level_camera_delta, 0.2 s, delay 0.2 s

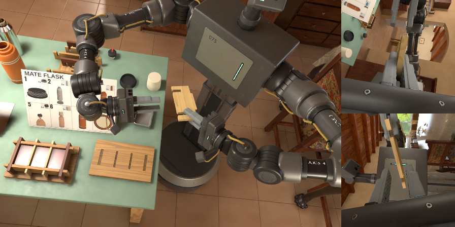R 60 741 459, 99 -5 13, 8 96 -26, 27. L 159 720 419, -65 24 72, -7 -96 27, 8. Camera 1286, 12 86 50, 99 -14 0

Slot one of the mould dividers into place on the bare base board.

R571495509499502501496 L501500500500500500492
